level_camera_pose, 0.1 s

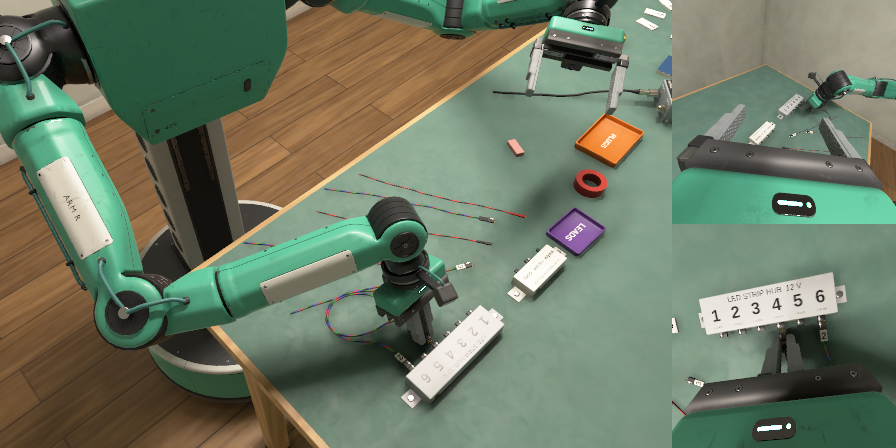R 135 821 433, 25 93 -27, -73 0 -68, 9. L 356 565 697, -29 34 -90, -96 -6 28, 110. Camera 840, 0 78 62, 100 0 0
R534705358525593473427500432009 L589641424471534410404494528110

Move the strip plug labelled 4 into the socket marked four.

R534705358525593473427500432000 L589641424471534410404495528110
